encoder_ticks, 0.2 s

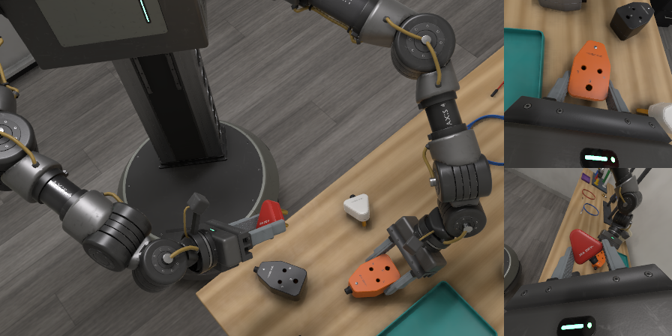R joints 87 -14 -107 44 -16 56 -151, 532 260 236, -42 81 -41, 55 58 60, 51. L joints 71 57 -101 56 -40 46 32, 574 465 29, 24 -67 -71, -94 -34 0, 59. Torso joints 700. Camera 953 301 1154, -50 -6 -86, 8 99 -11
3036,1887,831,2544,1869,2687,330,51,2856,2695,903,2687,1592,2576,2412,59,700

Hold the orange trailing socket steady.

3046,1929,869,2658,1830,2559,389,41,2897,2731,909,2742,1554,2556,2416,50,701
